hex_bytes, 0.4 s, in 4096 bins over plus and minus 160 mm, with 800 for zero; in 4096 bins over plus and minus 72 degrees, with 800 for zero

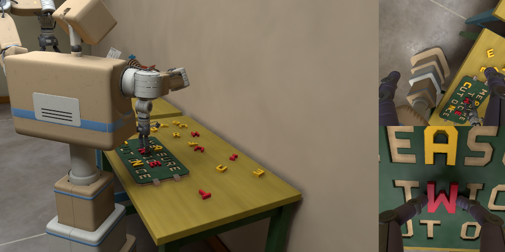R -199 685 1421, 0 100 1, 46 1 -89, 41, tips 0 -29 146, 0 29 146. L -682 299 1541, 0 100 0, 58 0 82, 126, tips 0 75 146, 0 -74 147. Base. Camera 701, 2 36 93, 100 -5 0

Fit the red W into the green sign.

80280278680080080093480076980F80089880F800800800800800800000800800800800800800800800800
